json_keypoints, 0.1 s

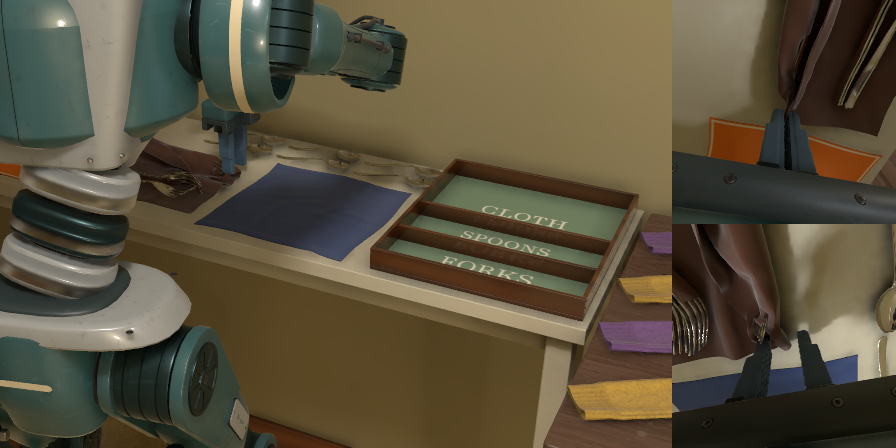R 488 -53 27, 0 -1 -100, 97 -25 0, 28. L 531 162 56, 0 0 -100, -97 26 0, 3. Base. Camera -992 -493 719, 87 16 -46, 18 -98 1
{"right": {"points": [488.5, -52.2, 147.1, 465.2, -47.3, 27.1, 511.4, -59.3, 27.1]}, "left": {"points": [531.3, 161.7, 176.3, 519.7, 164.6, 56.4, 541.8, 158.6, 56.3]}, "base": [0.0, 0.0, 0.000]}

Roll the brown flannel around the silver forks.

{"right": {"points": [484.9, -49.8, 158.7, 464.2, -45.9, 38.2, 510.4, -57.9, 39.3]}, "left": {"points": [531.4, 161.5, 176.5, 518.7, 164.9, 56.6, 542.9, 158.4, 56.4]}}
